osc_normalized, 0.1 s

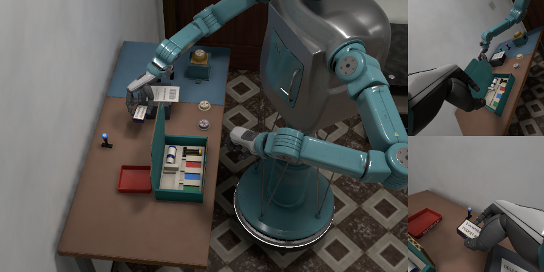R 591 -128 958, 19 50 -84, 94 -34 1, 24, tips 15 19 124, 15 71 125, 7 45 62. L 418 255 1103, 14 -22 -97, -49 83 -26, 11, tips 15 -28 124, 15 -66 126, 6 -44 74. Base. Camera 834 1005 2213, -25 -58 -77, -92 39 0

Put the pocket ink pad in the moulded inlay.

[-0.143, -0.010, 0.034, 0.006, -0.040, 0.044, 0.82, 0.000, 0.000, 0.000, 0.000, 0.000, 0.000, 0.000, 0.000, 0.000, 0.000, 0.000, 0.000, 0.000, 0.000, 0.000, 0.78, 0.000, 0.000, 0.000, 0.000, 0.000, 0.000, 0.000, 0.000, 0.000, 0.000, 0.000, 0.000]
